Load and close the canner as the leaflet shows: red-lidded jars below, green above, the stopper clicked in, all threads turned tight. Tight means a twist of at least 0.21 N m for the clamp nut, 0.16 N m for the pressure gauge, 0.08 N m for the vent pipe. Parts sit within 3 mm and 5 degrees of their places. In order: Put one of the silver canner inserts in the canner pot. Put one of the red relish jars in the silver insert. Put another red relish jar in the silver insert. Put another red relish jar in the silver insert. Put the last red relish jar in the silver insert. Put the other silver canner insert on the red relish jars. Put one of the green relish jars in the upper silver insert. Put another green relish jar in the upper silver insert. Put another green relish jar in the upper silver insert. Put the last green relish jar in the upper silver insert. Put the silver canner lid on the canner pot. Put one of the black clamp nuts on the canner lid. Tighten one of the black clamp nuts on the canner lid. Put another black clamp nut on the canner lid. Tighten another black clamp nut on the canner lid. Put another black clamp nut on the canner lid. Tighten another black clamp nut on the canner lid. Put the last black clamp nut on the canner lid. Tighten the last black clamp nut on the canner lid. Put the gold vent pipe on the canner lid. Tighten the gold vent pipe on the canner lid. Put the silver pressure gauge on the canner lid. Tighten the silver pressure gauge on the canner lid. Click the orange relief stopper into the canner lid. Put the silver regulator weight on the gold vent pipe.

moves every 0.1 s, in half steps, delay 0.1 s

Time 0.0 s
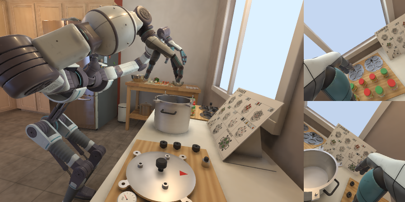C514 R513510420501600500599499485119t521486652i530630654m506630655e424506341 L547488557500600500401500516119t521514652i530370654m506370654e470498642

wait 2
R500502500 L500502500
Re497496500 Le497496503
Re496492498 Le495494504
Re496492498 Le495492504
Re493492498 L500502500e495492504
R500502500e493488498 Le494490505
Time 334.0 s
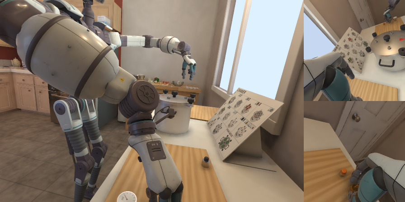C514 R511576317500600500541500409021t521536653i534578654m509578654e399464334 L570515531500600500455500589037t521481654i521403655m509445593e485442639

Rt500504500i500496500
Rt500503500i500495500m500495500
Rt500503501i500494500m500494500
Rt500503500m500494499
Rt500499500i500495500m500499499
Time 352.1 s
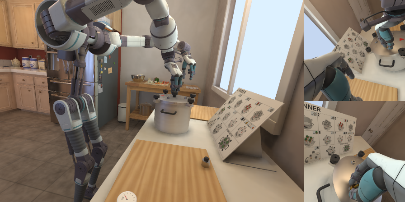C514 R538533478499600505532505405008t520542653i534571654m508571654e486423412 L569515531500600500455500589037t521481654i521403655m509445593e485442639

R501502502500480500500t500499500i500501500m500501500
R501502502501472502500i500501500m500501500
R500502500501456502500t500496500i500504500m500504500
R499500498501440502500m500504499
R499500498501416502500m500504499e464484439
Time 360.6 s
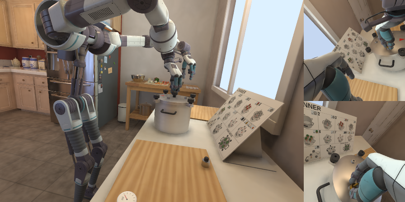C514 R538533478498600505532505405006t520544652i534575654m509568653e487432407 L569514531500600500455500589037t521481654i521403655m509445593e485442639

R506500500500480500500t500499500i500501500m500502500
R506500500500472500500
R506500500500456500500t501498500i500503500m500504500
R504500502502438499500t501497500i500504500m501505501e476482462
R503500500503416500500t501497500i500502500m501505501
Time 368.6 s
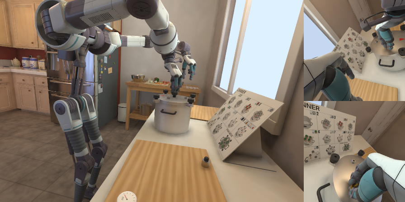C514 R538533479499600505527505404006t521545653i534572654m509571654e487438405 L569515531500600500455500589037t521481654i521403655m509445593e485442639

hold
Rt505513496i498493498
R503500500500496500500t502506498i499497499m500498499
R503500500500492500500t500499500i500500499m500501500
R503500500498488501500i500501500
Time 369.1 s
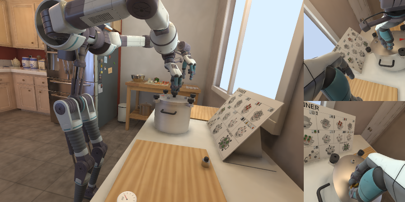C514 R538533478499600506529506404007t521544653i534573655m509571654e487439404 L569515531500600500455500589037t521481654i521403655m509445593e485442639

R503500500498486501500m500501500e497490500
R503500500500480500500t500499500i500501500m500502500
R503500500499474498500t500498500i500502500m500503500
R502502499500460500500t501494500i500505500m500506500
R500502500500444500500i500504500m501507501e480482464
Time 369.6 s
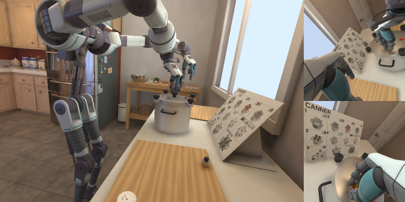C514 R538534479497600504549505413014t521541653i534576655m509575654e485436401 L569515531500600500455500589037t521481654i521403655m509445593e485442639

R499500498500422500500t500497500i499502500
R497500500503400500500t500499500m500501501e453480425
R497500497503388500500m500499500
R497498497503386500500m500498500e438492411
R496502495504396502500
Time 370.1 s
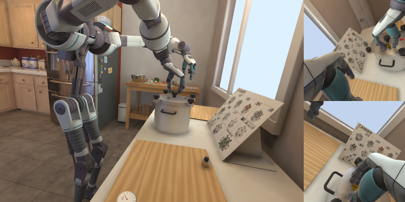C514 R538534478494600499599505486020t521537653i533578655m509579655e473432384 L569515531500600500455500589037t521481654i521403655m509445593e485442639

R500498497506410500500e453494440
R502500499506418500500
R500498500503428500500e476470484
R500500497503442500500e486464502
R502498499503450500500
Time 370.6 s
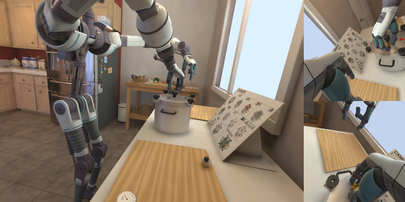C514 R538534478496600496584506555020t521537653i533578655m509578655e465426376 L570515531500600500455500589037t521481654i521403655m509445593e485442639

R502500499503452500500
R502502499503454500500e500522487
R502500499501452502500e497566469
R500500500501450502500e496602461
R502498499501448502500e496606470
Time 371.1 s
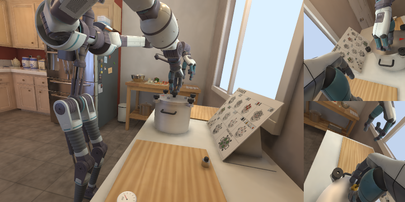C514 R538533477498600495551505586020t521537653i533578655m509578655e465437371 L570515531500600500455500589037t521481654i521403655m509445593e485442639

R499500498501448502500
R498502501501446502500
R500502503501436502500
R501502502500426503500e533548530
R503502500500420503500
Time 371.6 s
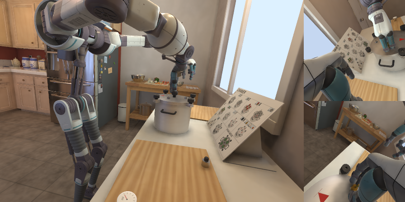C514 R538534477501600495496505600020t521537653i533578655m509578655e468455372 L569515531500600500455500589037t521481654i521403655m509445593e485442639

R503500500500406503500e553532563
R501498502500394503500
R503498503498388501500e564508595
R501502504496386501500e561494600
R504498505496386501500e555474600
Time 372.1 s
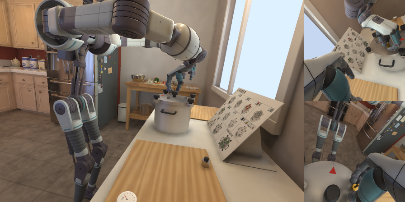C514 R539534477506600499415505553020t521537653i533578655m509578655e482461392 L570515531500600500455500589037t521481654i521403655m509445593e485442639

R503500503496392501500e546474589
R501500502496416501500
R500500500496444501500
R499498498494472500500e511488525
R500500500496490498500
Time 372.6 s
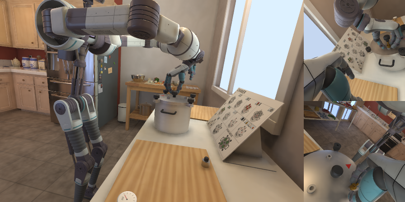C514 R539534478505600502401505488020t521537653i533578655m509578655e489457406 L570515531500600500455500589037t521481654i521403655m509445593e485442639

hold
hold
hold
R502498499
hold
R500498497
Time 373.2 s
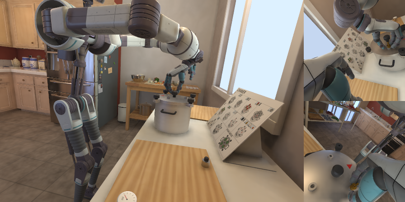C514 R539534478506600501401506487020t521537653i533578655m509578655e490457406 L570515531500600500455500589037t521481654i521403655m509445593e485442639

hold
hold
hold
R500502500500504500500t500504500i500497500m500496500
R500502500500508500500t500505500i500495500m500495500
R500500500500512500500t500505500i500495500m500495500
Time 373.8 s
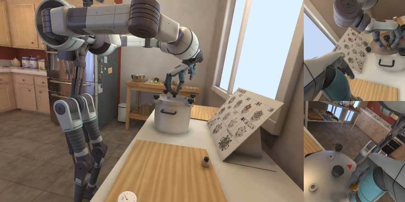C514 R539534478506600501401506489016t521539653i533577655m509576655e489457406 L569515531500600500455500589037t521481654i521403655m509445593e485442639

R500498500500514500500t500505500i500495500m500494500
R500500500500520500500t500504500i500500499m500500499
R500500500500526500500t500502499i500498499m500498499e494500487
R500500500500542500500t501509497i499495498m499494497
R500500500500560500500t502516494i498491497m499491496e482504460
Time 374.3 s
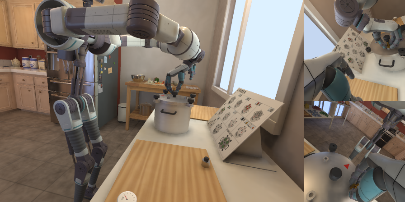C514 R539533478506600499401506509010t521543653i534574654m509573655e488458402 L569515531500600500455500589037t521481654i521403655m509445593e485442639

R499502498500582500500t502518494i498490497m499491496
R497500497500600500500m499493497e457504421
R497500497502608499500m500494498e447496412
R496502498502608499500t503517494e441488411
R496502498502604499500t504517494
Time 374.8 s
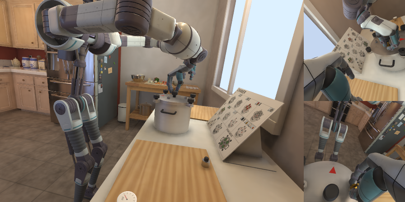C514 R539534477503600494443507582006t520545653i534572654m509570654e477457383 L570515531500600500455500589037t521481654i521403655m509445593e485442639

R496502498502598499500e445470428
R497502500503588497500
R496502501503576497500e462450461
R496502501502570499500
R496502501499564498500
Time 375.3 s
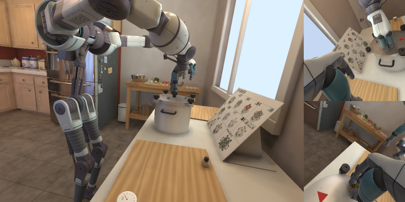C514 R539533477499600495522505597006t520544653i534571654m509571654e466445371 L569515531500600500455500589037t521481654i521403655m509445593e485442639

R497502500499556498500
R498502501499550498500e494430515
R498502501499548498500e497444515
R496504501499548498500t506518494m499494497e498484504
R497504503497552500500e500532487
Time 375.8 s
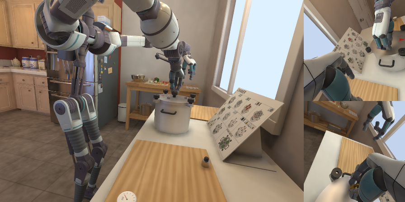C514 R538533477497600496567505574006t520544653i534571654m509571654e464432372 L569514531500600500455500589037t521481654i521403655m509445593e485442639

R497504503497558500500e501564483
R498504504499560498500e504580486
R500504506499568498500e512594495
R500504506497582500500e527582517
R500504506496586498500
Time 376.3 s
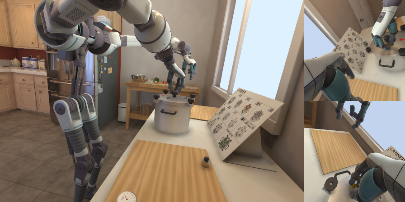C514 R538533477494600500597506524006t520545652i534572654m508570654e466452370 L569515531500600500455500589037t521481654i521403655m509445593e485442639

R501504504496572498500
R501502504496550498500
R501502504497526500500
hold
hold
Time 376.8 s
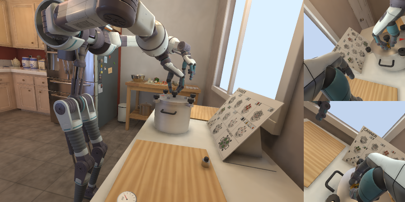C514 R538533478495600502597505475006t520545652i534572654m508570654e472455377 L569515531500600500455500589037t521481654i521403655m509445593e485442639

hold
R501502504497514500500e514496517
R503502503497530500500
R503502503497534500500
R503502503498532501500
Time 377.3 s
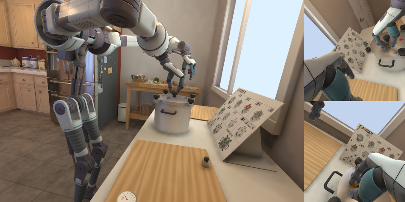C514 R538533478496600503592505462006t519545652i534571654m508571654e475455380 L569515531500600500455500589037t521481654i521403655m509445593e485442639

R503502503498536501500t508518494i498491497e524502535
R503502503497540500500
R503502503497526500500
hold
R501502502498502501500
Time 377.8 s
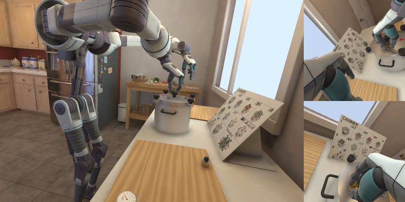C514 R538533478497600504578505438005t518545652i534571654m508571654e479456386 L569515531500600500455500589037t521481654i521403655m509445593e485442639

hold
R503502503498502501500t510518494
R503502503498514501500
R501502502498530501500
R503502503498536501500e519506531
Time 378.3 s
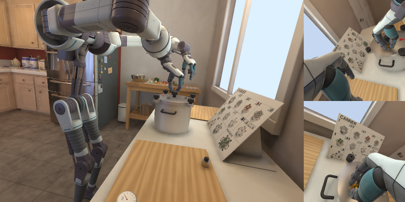C514 R538533478497600504573505432005t518545652i534571654m509571654e481458389 L569515531500600500455500589037t521481654i521403655m509445593e485442639

R504502502497534500500e520490533
R503500500497522500500
Rt512518494
hold
hold
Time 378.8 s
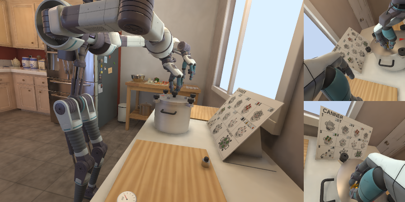C514 R538533478497600504558505419006t523545653i534570654m508572654e483456393 L569515531500600500455500589037t521481654i521403655m509445593e485442639

R501502502500516500500t506518494e507480518
R501502502500532500500e516466531
R503500500498534501500e515464534
R502500499498534501500t504517494m500491496e515464534
R499500498500538500500e515454540
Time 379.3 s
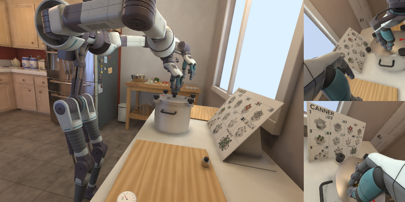C514 R539534478498600505540505409004t527546653i533569653m508573654e486449400 L569515531500600500455500589037t521481654i521403655m509445593e485442639

R499500498500540500500t500516494i498495498m500490496e512454542
R499500498498528501500
hold
hold
Re500494500
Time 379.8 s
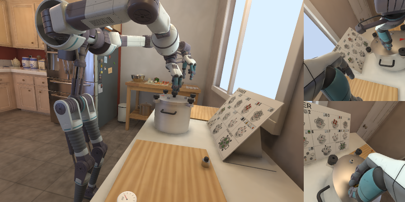C514 R539534479499600505518505402005t524546652i533568653m509574655e488443405 L570515531500600500455500589037t521481654i521403655m509445593e485442639

hold
Rt501516494i499497498
Rt501512496i500497499m499491497
R496498498t500504499i500499500m500497499
Rt500499500i499500500m500501500
Ri499501500
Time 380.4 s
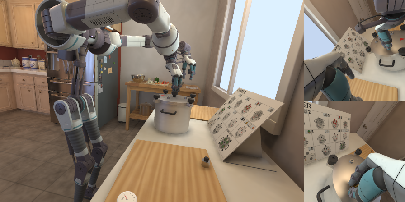C514 R539533479499600505518505402006t524545653i533569654m509575655e488442406 L570515531500600500455500589037t521481654i521403655m509445593e485442639

R496498498m500501500
R497496500t500500499i500501500m500501500
R499494498t500498500i500502500m500503500
R499482498t499493500i500508500m500506500
R499466498t498488501i500514500m500509500e494460502
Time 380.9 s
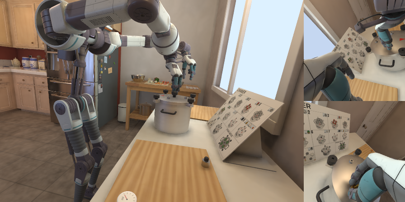C514 R539532478499600505518505402012t524542653i533572654m509577655e488441405 L570515531500600500455500589037t521481654i521403655m509445593e485442639

R497446497500498500500t498487500i501516500m500510499e488430505
R497434490500492500500t499488500i501513500m500510499e481434490
R488450461502476499500t499490500i501510501m500510500e463454450
R479476429502458499500m500506500e447470412
R474494410502450499500e433482392
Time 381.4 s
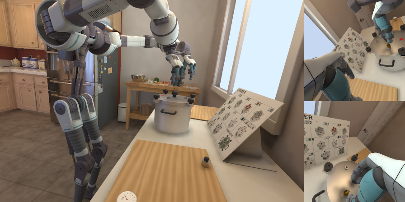C514 R537519473499600505531505405048t521524653i534593655m509593654e480427396 L570515532500600500455500589037t521481654i521403655m509445593e485442639

R471508407502446499500e424510381
R474508410500446497500e413518377
R472512411500446497500e402516384
R472516411502446499500e392518387
R472516411503446497500e380520392
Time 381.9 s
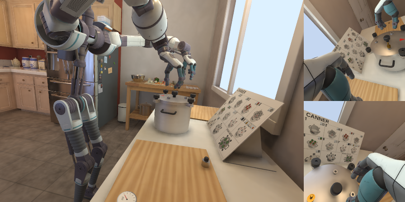C514 R530521448499600503573503432051t521522653i534594655m509594654e455430364 L569515531500600500455500589037t521481654i521403655m509445593e485442639

R472522411503446497500
R474526410503446497500
R474528407503446497500e365540420
R475528408502446496500e365540433
R475526411502446496500e369548443
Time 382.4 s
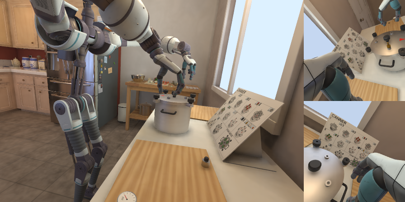C514 R522528423499600502597502478051t521522653i534594655m509594654e420439342 L569515531500600500455500589037t521481654i521403655m509445593e485442639

R475528411503448497500
R476528416503452500500
R481522422502456499500
R482522429502458499500
R482522432503460500500
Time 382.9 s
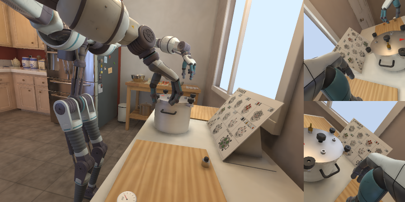C514 R516534400500600501597500524051t521522653i534594655m509594654e395448334 L569515531500600500455500589037t521481654i521403655m509445593e485442639

R483518433503462500500
R483518433502460499500e464530494
R483520433502460499500e473540496
R482522432500460500500e479538497
R481522425500454500500e492532499
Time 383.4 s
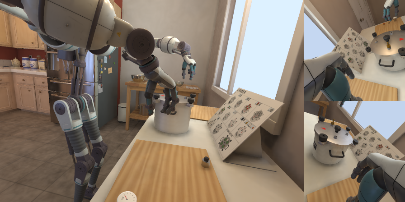C514 R511540382500600502582499558051t521522653i534594655m509594654e386457332 L569515531500600500455500589037t521481654i521403655m509445593e485442639

R477526417500450500500
R476526413502448499500
R477528410500446500500
R475528408498444501500
R477526410497444500500
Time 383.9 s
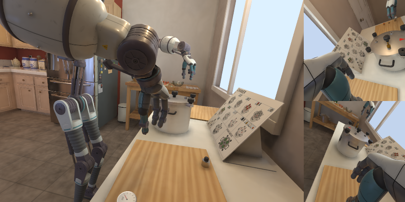C514 R504547359501600502545498589051t521522653i534594655m509594654e389461333 L569515531500600500455500589037t521481654i521403655m509445593e485442639

R477528410498444501500e555506506
R475528408497446503500e559504508
R475528408497446503500e561508511
R477528410496446501500e563510513
R477528417494450502500e561512514
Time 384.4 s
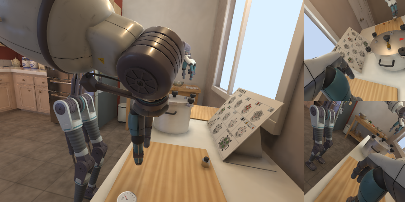C514 R497554334502600502496498600051t521522653i534594655m509594654e403464335 L570514531500600500455500589037t521481654i521403655m509445593e485442639

R481526427495456504500e557512515
R486530446495466504500
R490538466495478504500
R496534483
R500526494
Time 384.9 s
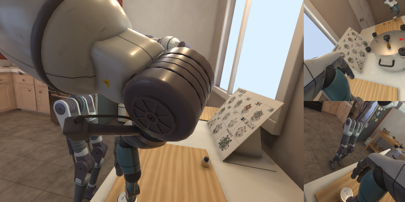C514 R492563319501600501465499594051t521522653i534594655m509594654e414468338 L570515531500600500455500589037t521481654i521403655m509445593e485442639

R500514500
hold
hold
R500500500500498500500
hold
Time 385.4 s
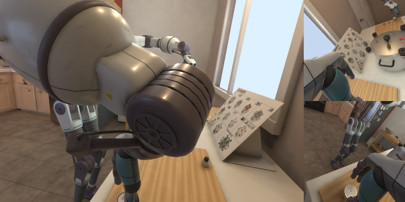C514 R492565319500600500465500594051t521522653i534594655m509594654e414469338 L569515531500600500455500589037t521481654i521403655m509445593e485442639

R502506499
R502516499
R502524499500498500500
R502524499
R502522499
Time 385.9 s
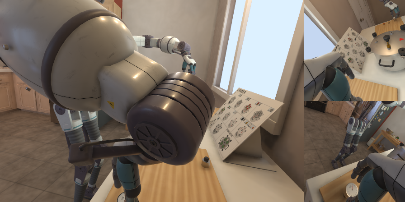C514 R493569319500600500463500593051t521522653i534594655m509594654e417471339 L569515531500600500455500589037t521481654i521403655m509445593e485442639

R500518500
R500512500
hold
hold
hold
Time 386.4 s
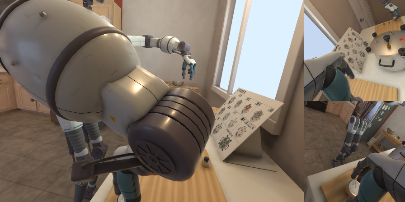C514 R493572319500600500463500593051t521522653i534594655m509594654e417473339 L569515531500600500455500589037t521481654i521403655m509445593e485442639

hold
hold
R498502501
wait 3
Rt500505500i500496500m500497500
Rt500507500i500494500m500496500
Ri500494500m500496500
